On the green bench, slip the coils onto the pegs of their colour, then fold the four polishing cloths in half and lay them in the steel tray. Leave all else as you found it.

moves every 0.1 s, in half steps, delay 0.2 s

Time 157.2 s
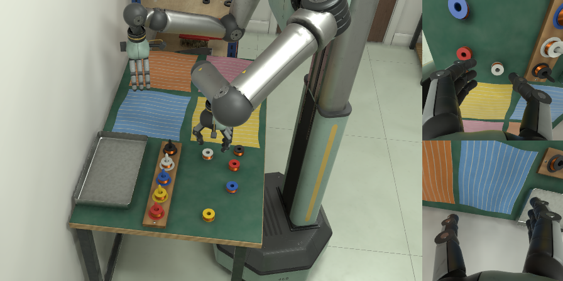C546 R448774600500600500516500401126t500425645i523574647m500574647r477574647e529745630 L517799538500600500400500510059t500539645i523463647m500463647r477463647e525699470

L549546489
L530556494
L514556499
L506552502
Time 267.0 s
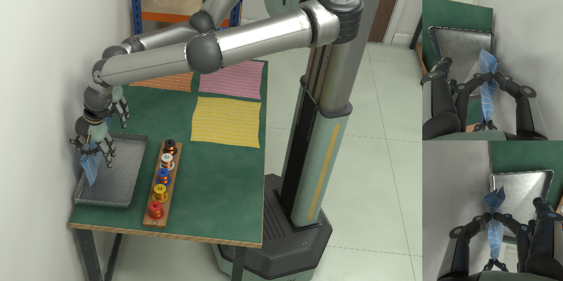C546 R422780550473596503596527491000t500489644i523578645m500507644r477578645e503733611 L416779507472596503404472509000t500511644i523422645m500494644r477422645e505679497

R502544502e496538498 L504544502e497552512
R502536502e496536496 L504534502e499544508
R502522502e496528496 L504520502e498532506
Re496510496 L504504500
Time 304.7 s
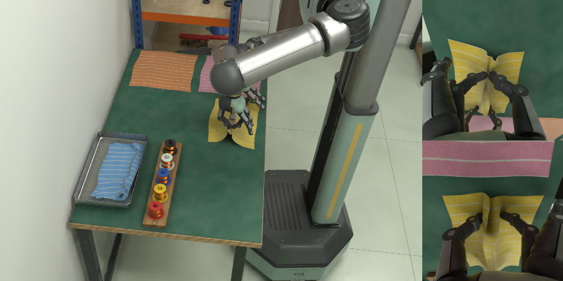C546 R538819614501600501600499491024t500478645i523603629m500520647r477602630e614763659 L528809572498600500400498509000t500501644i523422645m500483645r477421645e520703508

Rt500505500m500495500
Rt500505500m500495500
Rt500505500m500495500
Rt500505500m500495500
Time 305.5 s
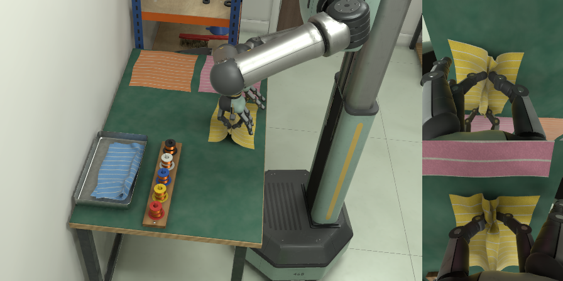C546 R538819614501600501600499491004t500488645i523603629m500509647r477602630e614763659 L528809572498600500400498509000t500501644i523422645m500483645r477421645e520703508

Rt500506499m500493499
Rt500507499m500492499
Rt500505498m500492497
Rt500510496i500498502m500484493r500499501
Rt500516493i500494505m500477488r500495504
Rt500517492i500492506m500475487r500492506
Ri500493506r500493506
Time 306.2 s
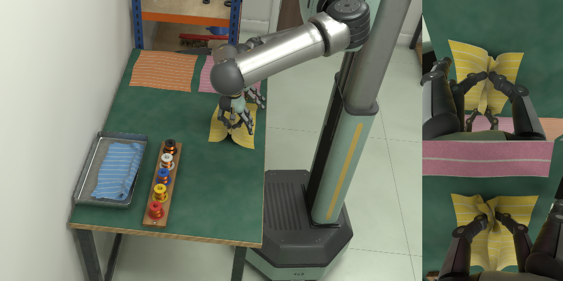C546 R538818614501600501600499491000t500490646i523602630m500508649r477601631e614763659 L528809572498600500400498509000t500501644i523422645m500483645r477421645e520703508

Ri500494505r500494505
Ri500493505r500493504
hold
Ri500497502r500497502
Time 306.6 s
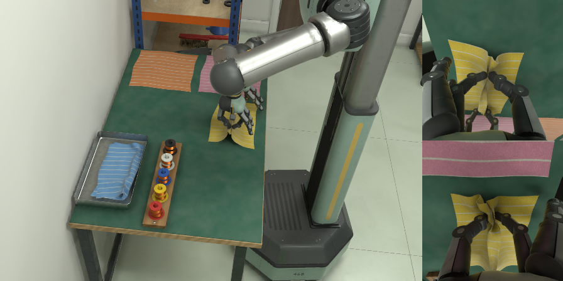C546 R538818614501600501600499491000t500490646i523594637m500507649r477593637e614763659 L528809572498600500400498509000t500501644i523422645m500483645r477421645e520703508

Ri500501499
R502496500
R502490500500500502500 L502494500
R500484500 L502490500500500502500
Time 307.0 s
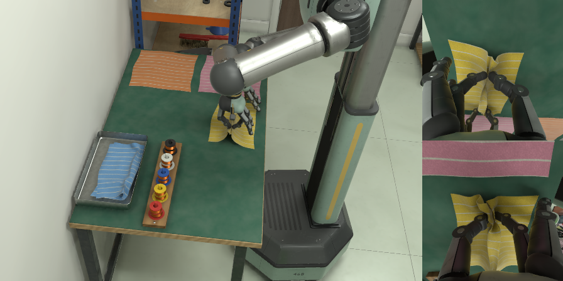C546 R538818614501600501600499491000t500490646i523586642m500507649r477585642e614763659 L528809572498600500400498509000t500501644i523422645m500483645r477421645e520703508

R500480502500500504500 L502488500
R500478500500500504500 L504488500500500502500
R500478500500500504500 L504488500500500502500
R500478500 L504488500500500502500
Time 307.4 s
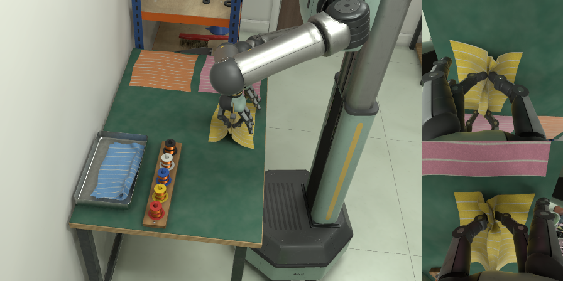C546 R537815614499600501600501491000t500490646i523584643m500507649r477586642e614763660 L528807572497600500400497509000t500501644i523422645m500483645r477421645e520702507

R500480500500500502500 L504488500500500502500
R500480500500500504500 L504488500500500502500
R500482500e495502512 L502490500500500502500
R502484500500500502500e495502508 L502492502
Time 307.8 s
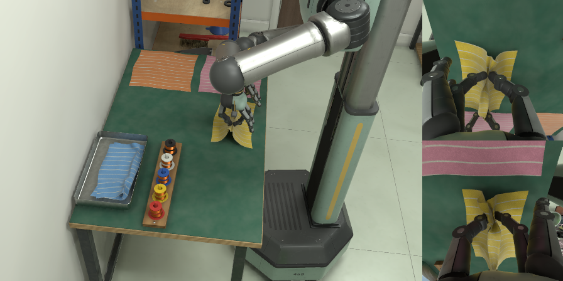C546 R537810614497600501600503491000t500490646i523584643m500507649r477586642e614763660 L528804572496600501401496509000t500501644i523422645m500483645r477421645e520701507

Re496500502
hold
hold
hold
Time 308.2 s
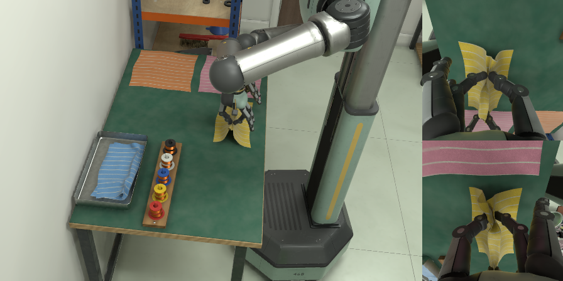C546 R537808614495600501599505491000t500490646i523584643m500507649r477586642e614763662 L528803572495600501401495509000t500501644i523422645m500483645r477421645e520700507

hold
L502498500
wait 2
R500492502500500502500 L502492500500500502500
R500482502500500504500 L502482500500500504500
R502474500500500506500 L502474500500500506500
R502470500500500506500 L502470502501500508500
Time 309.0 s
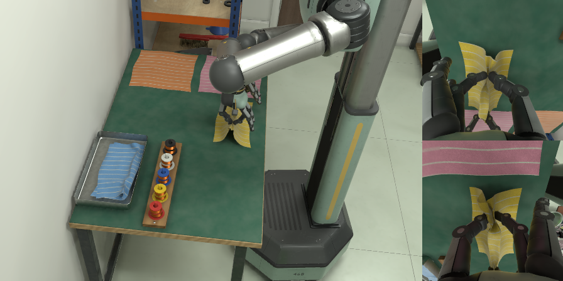C546 R537807614495600501599506491000t500490646i523584643m500507649r477587642e614763662 L528802572494600501401494509000t500501644i523422645m500483645r477421645e519699507

R502468500500500506500 L502468502501500508500
R500468502502500506500 L502466500500500506500e491466511
R496466502503500508500 L498466500500500506500e487452517
R490462501501500508500 L490464503501502508500e489454513
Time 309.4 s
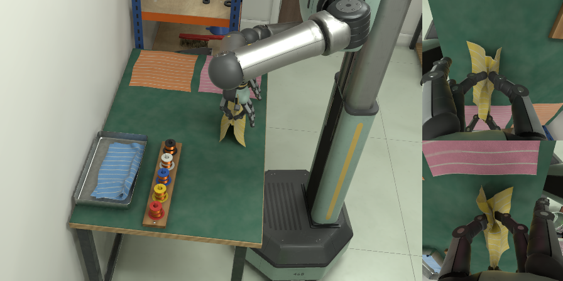C546 R537801614490599502599510491000t500490646i523584643m500507649r477587642e613763665 L528795572489599501401489509000t500501644i523422645m500483645r477421645e518694507

R480464503501500508500 L478466503501502508500e494464504
R464468502501500508500 L464468504500500506500e498472496
R452476503500500506500 L452474503500500504500e502476494
R446480503500500504500 L446480503500500506500e502480496
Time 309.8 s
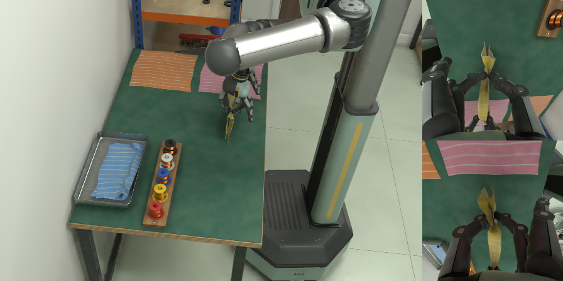C546 R533793614484599502598516491000t500490646i523584643m500507649r477587642e609764664 L524788573483599502402483510000t500501644i523422645m500483645r477421645e516686508

R442482506500500504500 L442482506500500506500
R444482506500500506500 L444482508500500504500
R442484506500500506500 L442484508500500504500
R442488506 L442488506500500506500
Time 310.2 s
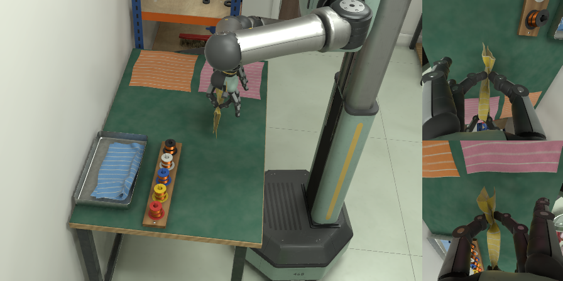C546 R520789615481598502598519491000t500490646i523584643m500507649r477587642e600765658 L512784574480598502403480510000t500501644i523422645m500483645r477421645e516682507

R440490508500502504500 L440490506
R440490506 L440490506
R440492506 L440492506500500502500
R442496506 L442496508
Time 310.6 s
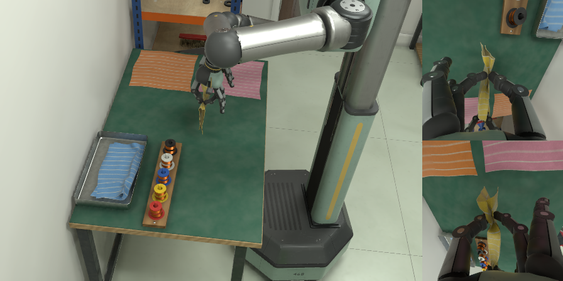C546 R507786617478598503597522491000t500490646i523584643m500507649r477587642e590766653 L498781575477597502403477510000t500501644i523422645m500483645r477421645e516680508

R442496506 L442496508
R440496506500500502500 L442496506
R440496506 L440496506e493492518
R440496508 L440496508500500502500e493498520
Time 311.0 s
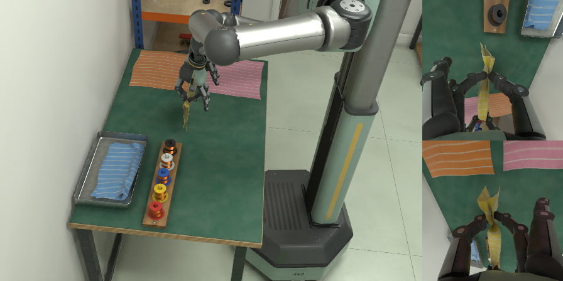C546 R495786618478598503597522490000t500490646i523584643m500507649r477587642e583765650 L486780576477597502403477510000t500501644i523422645m500483645r477421645e516680510

R442496506500498502500 L442496508e495512518
R444498506 L446498505
R454496505500500502500 L454496503500500502500
R470496504 L468496504
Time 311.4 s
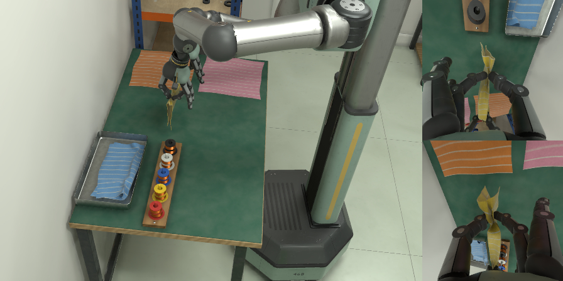C546 R481785619477597503597523491000t500490646i523584643m500507649r477587642e572762648 L473780578477597502403476510000t500501644i523422645m500483645r477421645e514680514

R484496503 L484496503
R496498500500500502500
R502498500
L502498500
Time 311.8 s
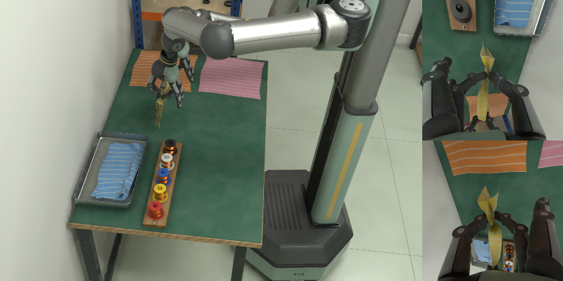C546 R473785620477597503597523491000t500490646i523584643m500507649r477587642e566760647 L465780578476597502403476510000t500501644i523422645m500483645r477421645e514681517

hold
hold
hold
hold
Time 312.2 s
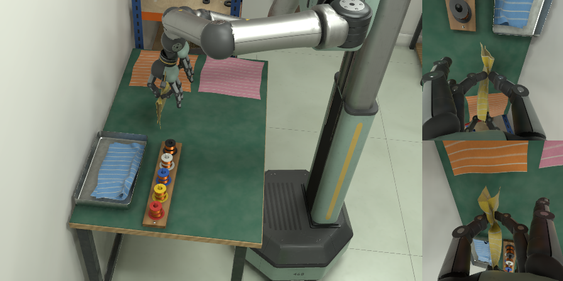C546 R473785620476597503597524491000t500490646i523584643m500507649r477587642e566760647 L465780578476597502403476510000t500501644i523422645m500483645r477421645e514681517

hold
hold
B502500503
B510503514
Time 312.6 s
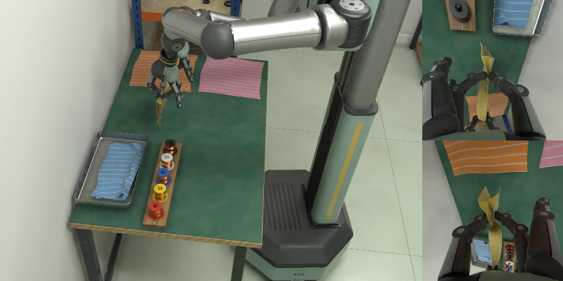C546 R473785620476597503597524491000t500490646i523584643m500507649r477587642e566760647 L465780578476597502403476510000t500501644i523422645m500483645r477421645e514681517

B522506531
B532510546
B539512556
B541513558
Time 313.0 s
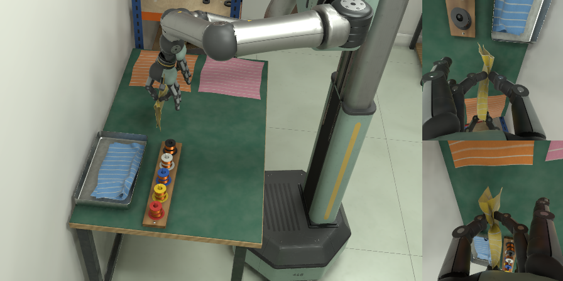C546 R466784609476597501597524497000t500490646i523584643m500507649r477587642e553760640 L461779568475597500403475503000t500501644i523422645m500483645r477421645e512681506

B539512556
B531510545
B520506530
B508502512
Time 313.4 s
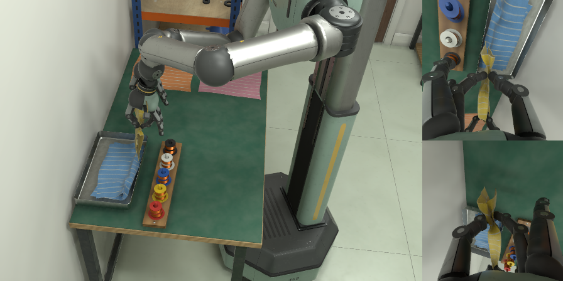C546 R449786579477597498596523512000t500490646i523584643m500507649r477587642e534760627 L450780537476597497404476488000t500501644i523422645m500483645r477421645e512681488

hold
hold
hold
hold
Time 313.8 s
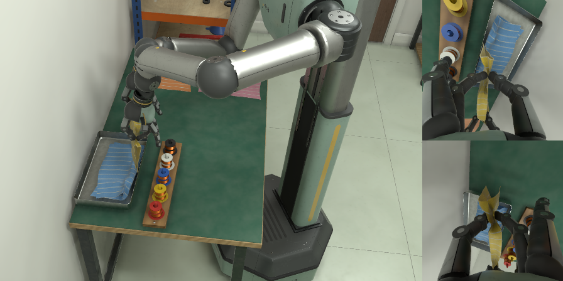C546 R446785569476597497595524518000t500490646i523584643m500507649r477587642e528760621 L450779527476597496405475483000t500501644i523422645m500483645r477421645e513681481

hold
hold
hold
hold
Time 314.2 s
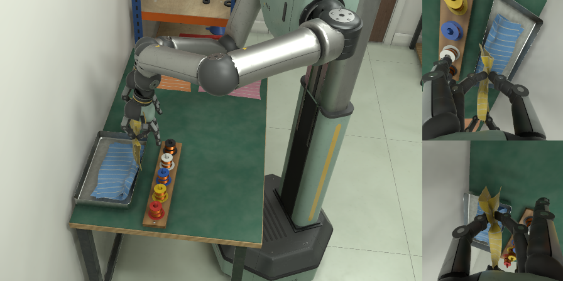C546 R446785569477597497596524518000t500490646i523584643m500507649r477587642e528760621 L449780527476597496404476483000t500501644i523422645m500483645r477421645e513681481

hold
hold
hold
hold
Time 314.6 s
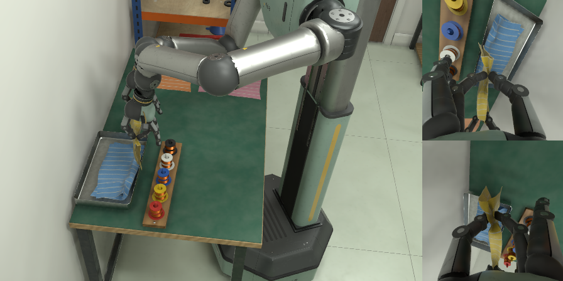C546 R446785569476597497596524518000t500490646i523584643m500507649r477587642e528760621 L449779527476597496404476483000t500501644i523422645m500483645r477421645e513681481

hold
hold
hold
hold
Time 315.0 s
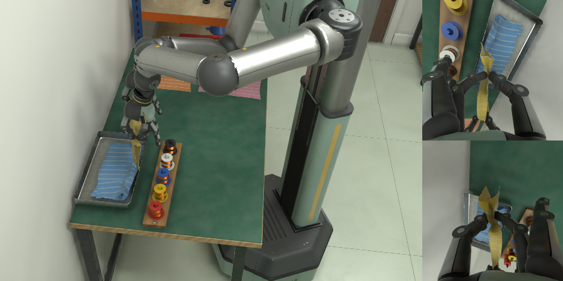C546 R446785569477597497596524518000t500490646i523584643m500507649r477587642e528760621 L449780527476597496404476483000t500501644i523422645m500483645r477421645e513681481

hold
hold
hold
hold
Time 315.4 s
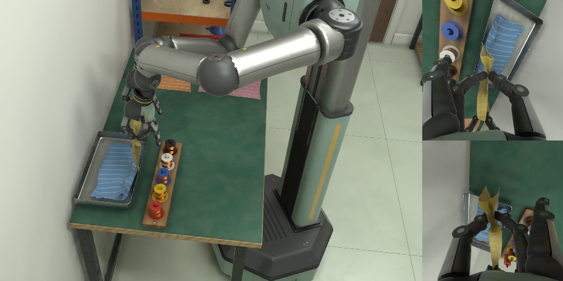C546 R446785569477597497596524518000t500490646i523584643m500507649r477587642e528760621 L449780527476597496404476483000t500501644i523422645m500483645r477421645e513681481

hold
hold
hold
R495498492500502502500 L494498494500502502500
